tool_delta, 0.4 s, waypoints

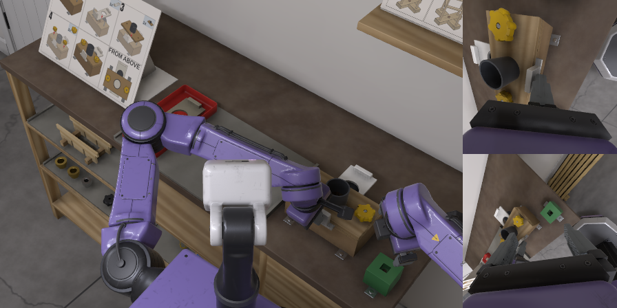R 322 982 703, 11 91 41, 19 38 -90, 94. L 197 1111 843, 26 92 30, -60 40 -69, 0. Base. Camera 1199, 1 73 68, 100 -1 0

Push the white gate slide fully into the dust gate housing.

R501499501 L499514474501500500500 B500500500
